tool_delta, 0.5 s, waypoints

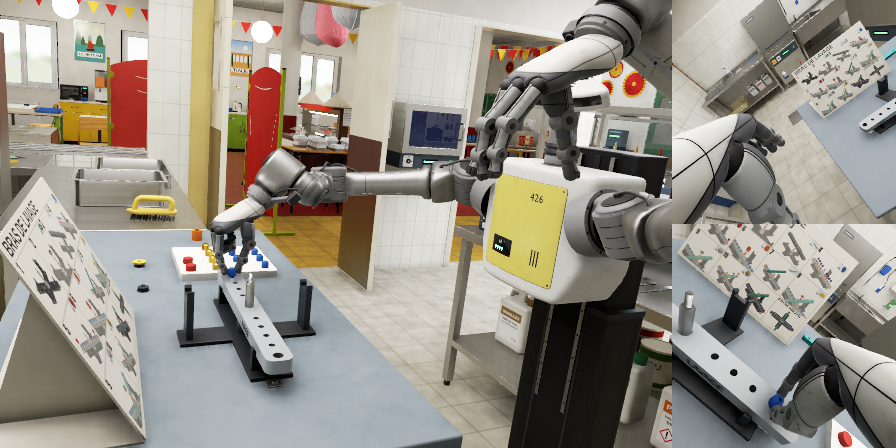R -190 362 1082, 0 100 0, -88 0 -47, 4, tips 16 36 134, 18 63 136, 7 49 67, -12 47 60. L 216 55 597, 0 100 0, 93 0 38, 104, tips 9 10 133, 25 -112 135, 7 -113 135, -11 -113 131. Base. Camera 440, 2 23 97, 100 -9 0

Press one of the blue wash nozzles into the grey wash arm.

R499499510500500500496t507521493i503478491m500500500r500500500 L500501500 B500500500
